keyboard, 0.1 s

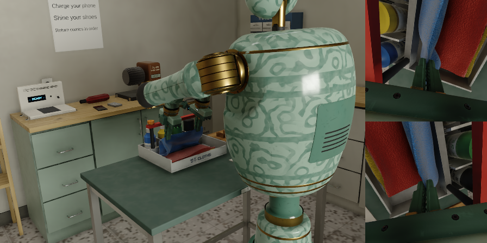R 47 486 1572, -18 96 23, -56 -29 78, 4. L -91 486 1472, -18 95 24, 55 30 -78, 4. Base. Camera 610, -1 27 96, 100 5 0

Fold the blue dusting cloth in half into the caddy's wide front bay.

R> d1 f2 s2 k1 l1 x4 L> d1 f2 s2 k1 x4
